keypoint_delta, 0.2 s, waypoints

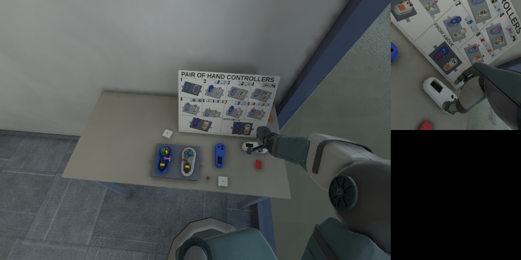R 290 708 337, 13 99 -1, 9 0 100, 34, tips 16 13 124, 15 81 125, 6 44 73. Base. Head 77 60. Camera 764, 0 87 50, 100 0 0

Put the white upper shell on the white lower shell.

R500518499500500496500500505t500498500i500502500m500499501 B500500500
